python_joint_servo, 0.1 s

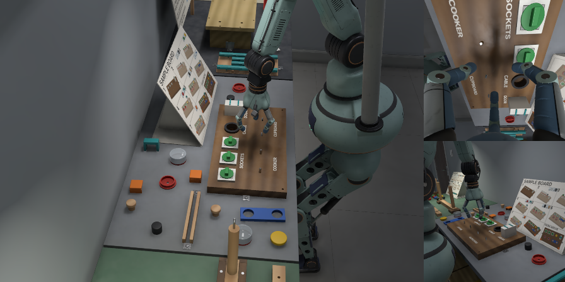R joints -30 16 136 -14 21 76, 265 165 868, 0 -1 -100, 84 -54 1, 72, tips 0 -44 146, 38 22 146, -38 22 146. Torso joints 258. Base. Camera 266 1587 1982, 8 -76 -64, -99 -11 0
arm.servo_j([-0.528, 0.277, 2.379, -0.248, 0.368, 1.322])
arm.gripper.move(0.072)
arm.move_thumb(0.000, -0.044, 0.146)
arm.move_index(0.038, 0.022, 0.146)
arm.move_middle(-0.038, 0.022, 0.146)
torso.move(0.258)
base.move(0.000, 0.000, 0.000)

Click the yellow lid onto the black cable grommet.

arm.servo_j([-0.698, 0.342, 2.307, -0.258, 0.384, 1.255])
arm.move_index(0.039, 0.022, 0.146)
